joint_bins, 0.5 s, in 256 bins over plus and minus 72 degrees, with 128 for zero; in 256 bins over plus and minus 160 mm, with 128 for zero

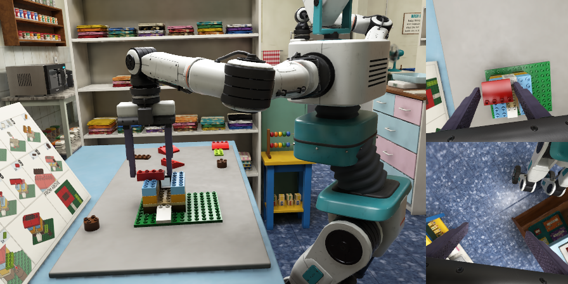R joints -7 114 30 112 -59 100 -147, 341 -377 1080, 0 0 -100, 0 100 0, 128. L joints 82 103 -74 112 -85 97 -38, 298 520 939, 0 0 -100, -73 -68 0, 76. Torso joints 321. Base. Camera -353 1082 1222, 61 -75 -25, -78 -62 -3

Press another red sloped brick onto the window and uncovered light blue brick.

128 128 128 128 128 128 128 255 130 110 141 127 131 143 155 151 128 128 128 128
